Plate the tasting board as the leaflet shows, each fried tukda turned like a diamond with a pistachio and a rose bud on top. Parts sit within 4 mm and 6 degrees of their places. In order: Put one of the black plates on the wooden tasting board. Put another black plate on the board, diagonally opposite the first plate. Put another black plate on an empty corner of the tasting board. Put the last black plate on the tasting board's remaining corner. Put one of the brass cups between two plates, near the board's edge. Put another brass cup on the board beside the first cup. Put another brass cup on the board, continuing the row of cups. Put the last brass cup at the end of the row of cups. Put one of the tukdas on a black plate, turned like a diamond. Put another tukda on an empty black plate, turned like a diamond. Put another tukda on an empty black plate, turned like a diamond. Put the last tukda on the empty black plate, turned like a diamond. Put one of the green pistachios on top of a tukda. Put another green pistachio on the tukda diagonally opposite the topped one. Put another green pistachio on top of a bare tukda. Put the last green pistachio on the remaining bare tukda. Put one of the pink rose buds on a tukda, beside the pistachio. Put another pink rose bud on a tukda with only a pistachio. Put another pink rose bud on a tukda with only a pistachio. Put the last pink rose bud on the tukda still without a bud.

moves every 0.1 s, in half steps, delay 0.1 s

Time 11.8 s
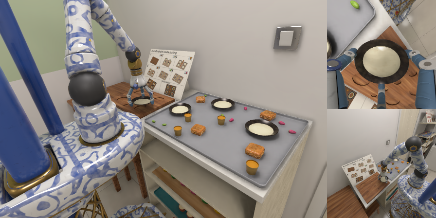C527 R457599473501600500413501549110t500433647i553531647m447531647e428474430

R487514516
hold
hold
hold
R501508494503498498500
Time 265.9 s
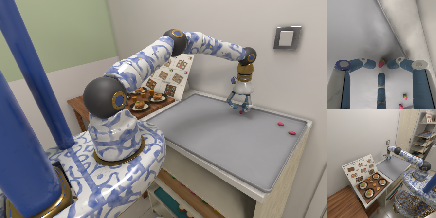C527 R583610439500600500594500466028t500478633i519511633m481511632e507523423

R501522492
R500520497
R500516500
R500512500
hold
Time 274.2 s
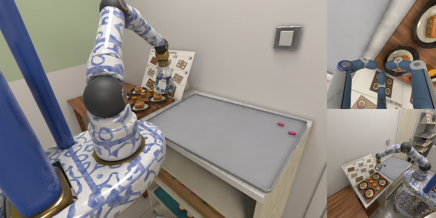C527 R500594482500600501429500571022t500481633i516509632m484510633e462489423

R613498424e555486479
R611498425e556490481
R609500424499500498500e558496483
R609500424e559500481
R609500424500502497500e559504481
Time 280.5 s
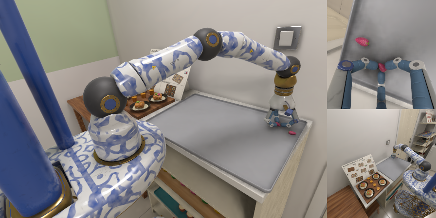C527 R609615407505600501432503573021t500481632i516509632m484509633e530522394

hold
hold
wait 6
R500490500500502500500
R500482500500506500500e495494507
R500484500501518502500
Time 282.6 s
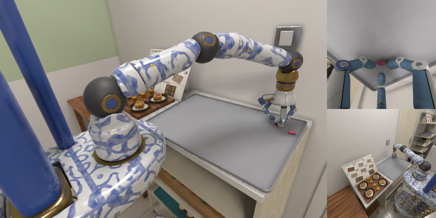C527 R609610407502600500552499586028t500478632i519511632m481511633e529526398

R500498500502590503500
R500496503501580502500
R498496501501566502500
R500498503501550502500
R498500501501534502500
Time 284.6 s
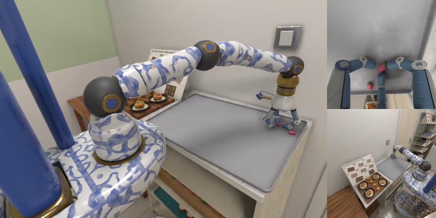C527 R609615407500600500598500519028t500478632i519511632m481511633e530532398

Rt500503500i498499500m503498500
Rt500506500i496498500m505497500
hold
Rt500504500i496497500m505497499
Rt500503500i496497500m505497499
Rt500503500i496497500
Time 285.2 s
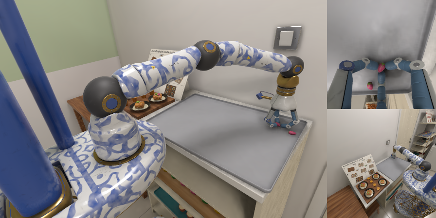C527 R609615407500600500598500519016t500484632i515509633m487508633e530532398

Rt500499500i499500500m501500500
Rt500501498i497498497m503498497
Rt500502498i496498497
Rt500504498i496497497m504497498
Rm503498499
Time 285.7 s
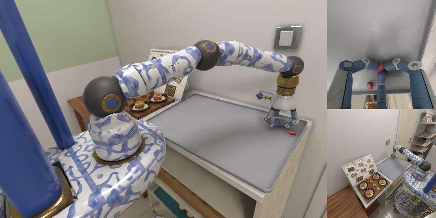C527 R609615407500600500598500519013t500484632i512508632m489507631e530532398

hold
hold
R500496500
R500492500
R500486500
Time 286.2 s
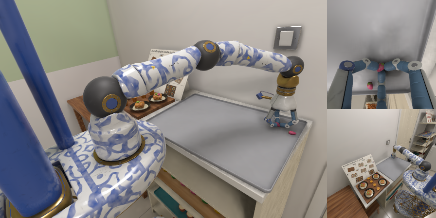C527 R609615407500600500598500519012t500485632i512508632m489506632e530531398

R498480501
R492468503500496500500
R482458506500492500500i498496498
R456446519500486500500
R428438531498480501500
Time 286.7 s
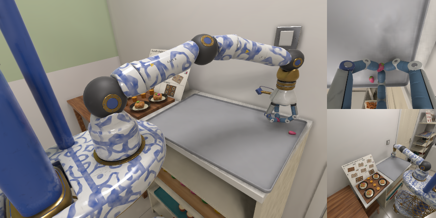C527 R606607408500600500597499523012t500485632i512507632m489506632e525521402

R403444541498472501500
R388456548498464501500e407410550
R378468553498456501500e401418542
R377478554498454501500e405428529
R377488554497450502500e412436518
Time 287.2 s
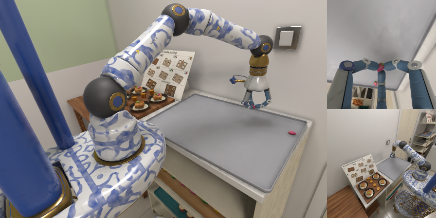C527 R579595419501600501585498552012t500485632i513507632m489507632e501497413

R375494555497446502500m502497498e416442510
R377498554498442501500e420448502
R376500552498440501500e423454497
R377500554498440501500e428460493
R375500555498438504500e433464489
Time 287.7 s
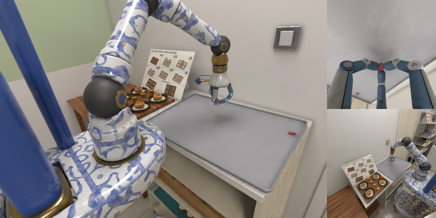C527 R546594433501600500549499587012t500485632i513507632m489506632e480483413

R378500553498438504500e439470487
R378500553498440501500
R376500552500440500500
R374500554498440501500
R378500553498444501500
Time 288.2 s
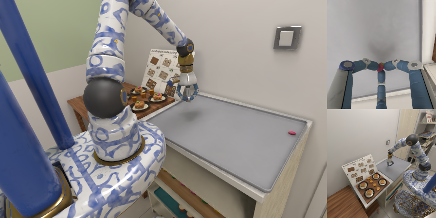C527 R513594447501600500494500600012t500485632i513507632m489506632e464476409

R378500553500446503500e451494496
R376500552500450503500
R378500553501454502500
R380502551500458500500
R382506550500462500500i498497499m501497498
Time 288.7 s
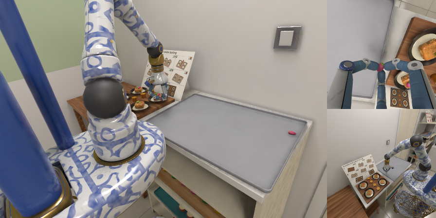C527 R481594461501600500450501586012t500485632i513507632m489506632e451476409

R388512548501470502500
R403518541500476503500e459522519
R431524529501484502500
R458526518501492502500
R483516508
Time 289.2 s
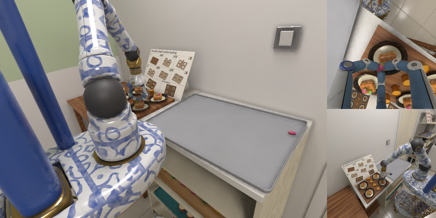C527 R456599472501600499431501573012t500485632i512507632m489506632e442481414

hold
hold
hold
R503508500500498500500m501498499
R506518501503496500500t500502499i499498499
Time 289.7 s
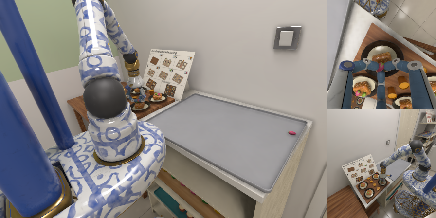C527 R455600472500600500431500572012t500485632i512507632m489506632e442482415

R506518501m500499500
R503512500500500500500
R500506500t500502499
hold
Ri500499499
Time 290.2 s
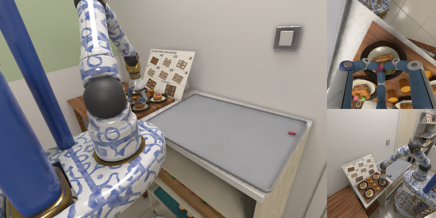C527 R456604472500600500430500572013t500484632i513507632m489506632e443483416

hold
hold
hold
hold
Rt500501499m500499500
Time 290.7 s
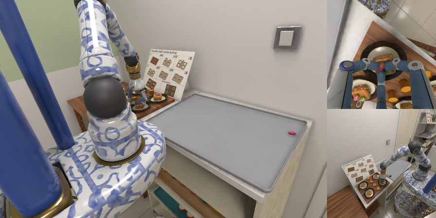C527 R456604472500600500430500572013t500484632i513508632m489506632e443483416

Rt500501500i500499500m500499500
Rt500499500i501500500m499500500
Rt500499500i501501500m499501500
Rt500498500i502501500m498501500
Rt500497500i503502500m497502500
Rt500497500i503502500m497502500
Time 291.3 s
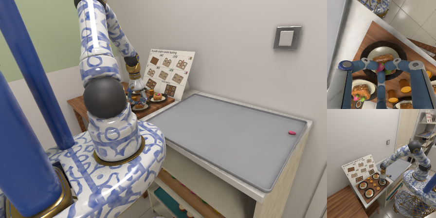C527 R456604472500600500430500572017t500482633i515509632m487507632e443483416

Ri502501500m496502500
Rm497502500
hold
hold
hold
R502484499
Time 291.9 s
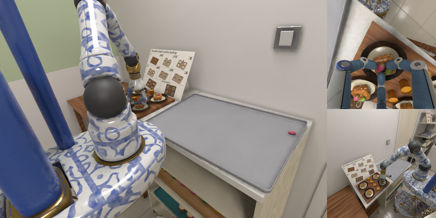C527 R456604472500600500430500572023t500480632i517510632m483510632e443483416

R503470498
R519456488500504500500
R535456480500510500500
R542472479500510500500
R538492480499506498500
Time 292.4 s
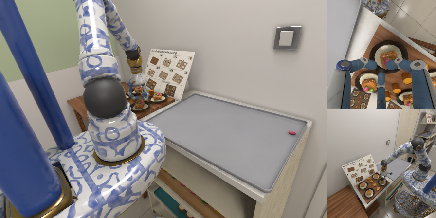C527 R462595469500600501434499575023t500480632i517510632m483510632e446477410

R523502490499504498500
R509500495
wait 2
Ri501500501m499501501
Rt500493506i507504506m493504506
Rt500477514i523513515m477513515
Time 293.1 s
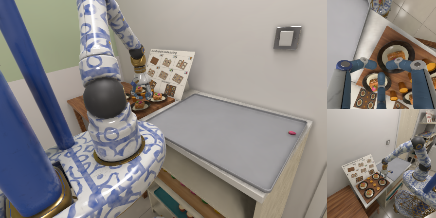C527 R465595468500600500435500576024t500480633i517510633m482510633e447477410

Rt500455515i539522515m462522515
R500500500t500450508i545526508m455526508
Rt500466501i531518501m469518501
Rt500480497i518511497m482511497
hold
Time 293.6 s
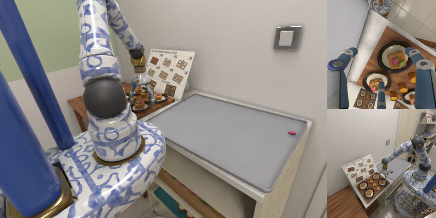C527 R465595468500600500435500576136t500424648i566538648m434538648e447477410

hold
hold
hold
R512500493t500506501i498499500m502499500
R529500485500502500500t500513501i493496500m507496500
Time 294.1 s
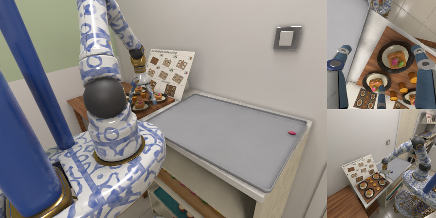C527 R465595468500600500435500576142t500418646i571541647m429541647e447477410

R553500473500506500500t500512500i490494500m510494500
R573500463500508500500t500509499i491495499m509494499e527490492
R596500450500512500500t500505499i491495499m509495499e535488490
R611500440500518500500t500505500i491495500m509495500e547490488
R618500437500522500500t500505500i490494500m510494500e553494489
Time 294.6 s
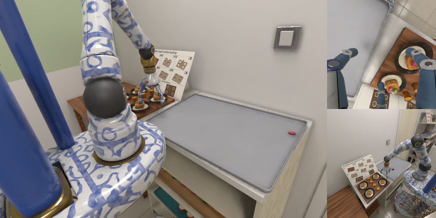C527 R483595458500600500441500581116t500434646i557533647m443533646e456474408

R620500439500524500500t500506500i490494500m511494500e552498492
R618500437499526498500t500507500i490494500m510494500
R618500437499530498500t500508500i490494500m510494500
R620500439500532500500t500508500i490494500m510494500
R617500438500532500500t500508500i490494500m510494500
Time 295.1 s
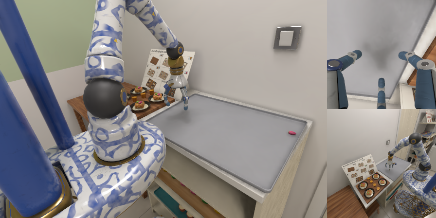C527 R515595442500600501463499593086t500444647i542524647m458524647e471475406

R618500437499532498500t500508500i490494500m510494500e558518505
R618500437499532498500t500509500i490494500m510494500e557524508
R620500436499534498500t500512500i489494500m511494500e563528506
R620500436500534500500t500512500i489494500m511494500e568532499
R618500437500534500500t500512500i489494500m511494500e572536497
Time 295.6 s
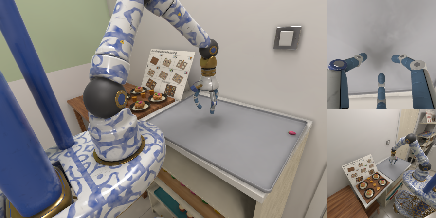C527 R546595425499600500492500600053t500459647i527516647m473516647e489482407

R618500437499532498500t500512500i493496500m506496500e573542496
R618500437500532497500t500512500i495497500m505497500e574546490
R618500437500530497500t500512500i496498500m503498500
R620500436500528497500t500503499i493496498m507496498
R618502437502528499500t500511495i482489491m518490491
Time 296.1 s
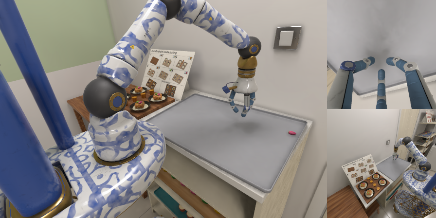C527 R578595408499600500521501598026t500477647i517510647m482510647e509495403

R617506438502524499500t500502500i499499500m501499500
R615514439500522497500t500509497i493496496m507496496
R605530445500518497500t500496503i509505504m491505504
R586540455500512497500t500498502
R559544471500508497500t500497502
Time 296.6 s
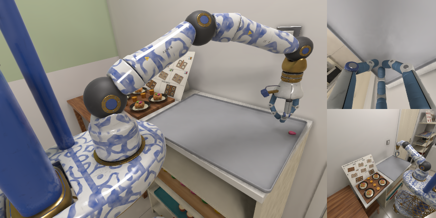C527 R607600393498600500540501592013t500482645i511506644m489506644e531519389

R530540486
R512524499
hold
R500500500502502499500
hold
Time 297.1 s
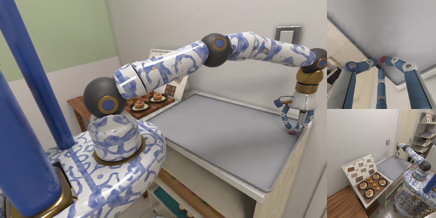C527 R613607390499600500542500591021t500481646i516509646m484509646e534526386

R500500500
R501502504499508498500
R501504507500518497500
R499512506502516499500
R500518503500510500500
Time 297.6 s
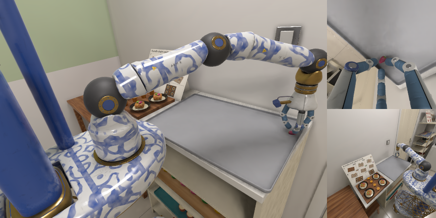C527 R613607391501600500550499587022t500481646i516509646m484509646e534526387

R501518502
R501512502
hold
hold
hold
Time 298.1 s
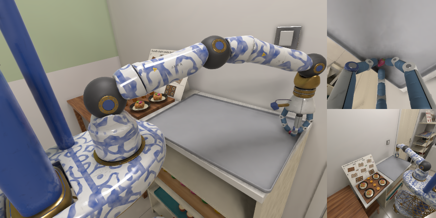C527 R613611391500600500552500585021t500481646i516509646m484509646e534528387

Rt500502500i498499500m502499500
Rt500504500i496498500m504498500
Rt500504500
Rt500504500i496498500m504498500
Rt500504500i496498500m504498500
Rt500499500i500499500m504498500
Rt500499500m504497500
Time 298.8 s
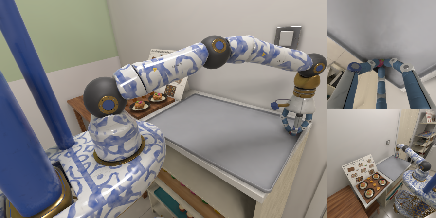C527 R613611391500600500552500585011t500486647i512508647m489506647e534528387

Ri501500499m504497500
Rm502499500
Rt500502499i496498499m501499499
Rt500503499
Ri497498499
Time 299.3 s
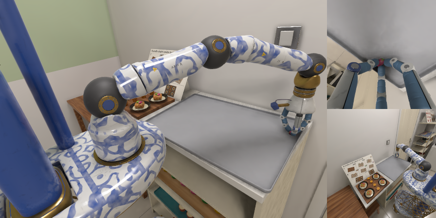C527 R613611391500600500552500585010t500484647i512507647m492505647e534528387

Rt500502499m501499499
hold
hold
hold
R498500501
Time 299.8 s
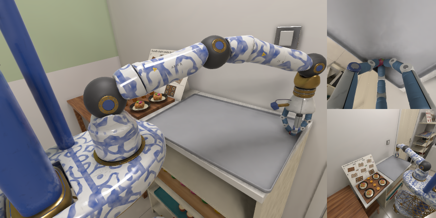C527 R613611391500600500552500585009t500485646i511507647m492505646e534528387

R497500505
R491500512e492494516
R489500519e491494520
R489500521e489492519
R487502523e491492517
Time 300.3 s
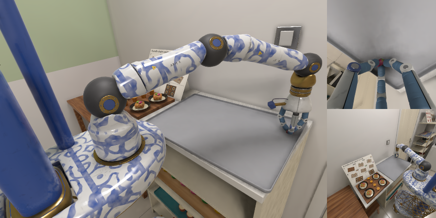C527 R612610394501600500552500585009t500485646i511506646m492505646e533526390

R487502523e491494517
R487500523
R491500517
R494500512
hold
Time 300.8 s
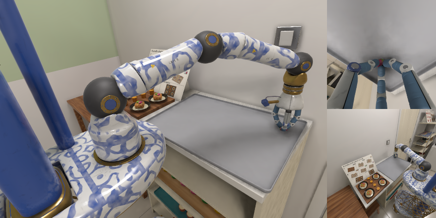C527 R609610399501600500552500585008t500485646i510506646m492505646e531524394

hold
hold
Rt500501500i500499500
R500498500t500499500i500499500m500499500
Ri501501500m499501500
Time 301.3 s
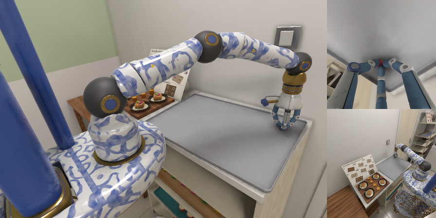C527 R609610399500600500552500585008t500485646i510506646m492505646e531524394

Rt500498500i502501500m498501500
Rt500498500i503502500m497502500
Rt500497500i503502500m497502500
Rt500494500i506504500m491505500
Rt500496500i506503500
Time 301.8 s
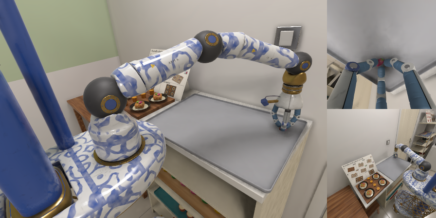C527 R609610399500600500552500585017t500481646i514508646m488507646e531524394

hold
Ri503501501m497502501
R499498498
R499490498500502500500
R500480500500504500500
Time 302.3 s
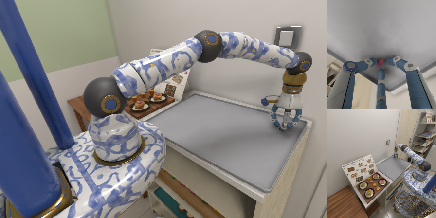C527 R609610399500600500553500585028t500478646i519511647m481511647e530524394

R500474500500512500500
R500474497500522500500
R499478496501524502500
R499480496501520502500
R499488496500512500500
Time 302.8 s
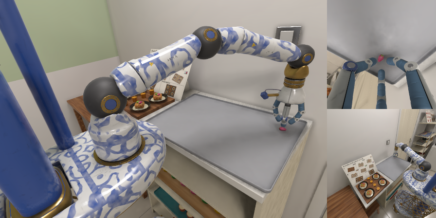C527 R609603399500600500566500575028t500478646i519511647m481511647e530521394

hold
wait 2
Rt500497502i502502501m497502501
Rt500482505i515509504m485509504
Rt500461505i533519504m467519504
Rt500451500i544525500m456526500
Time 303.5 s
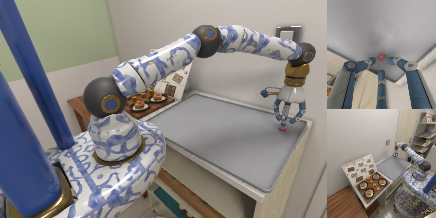C527 R609603398500600500567500574047t500468650i527516650m473516650e530520394

Rt500459496i538522496m462522496
Rt500476495
Rt500489496
Rt500496498
hold
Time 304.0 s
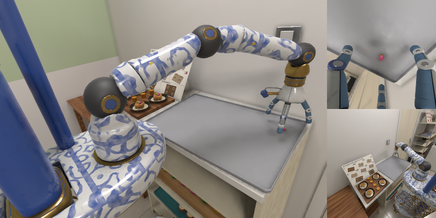C527 R609603398500600500567500574142t500418647i570540647m430541647e530520394

hold
R500500500t500511500i496497499m504497499
R500502500t500514500i491495499m509495499
R500504500t500512500i491495499m509495499
R500504500t500508500i490495500m510495500
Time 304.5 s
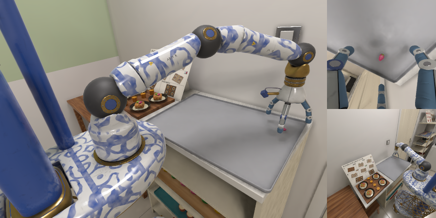C527 R609603398500600500567500574129t500429647i564537647m436537647e530521394

R500504500t500505500i489494500m510494500
R500504500500502500500t500505500i489494500m511494500
R500504500t500505500i490494500m510494500
R500504500t500506500i490494500m510494500
R500504500t500507500i490494500m510494500
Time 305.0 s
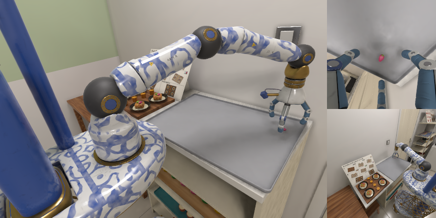C527 R609605398500600500568500573101t500438647i549528647m451528647e530521394

R500504500t500508500i490494499m510494499
R500504500t500508500i490494495m510494495
R498504501t500509500i490494491m510494491
R498504501t500508500i489493488m511493488
R500504500t500510496i490494491m510494491
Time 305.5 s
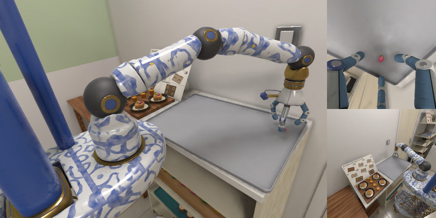C527 R609606399500600500568500573067t500451647i532519640m467519640e530522394

R500506500500502500500t500512491i491495494m509495494
R500506500t500512489i492495498m509495498
R500504500t500512490i495497499m505497499
R500504500t500510494i496498500m504498500
R500506500t500507497
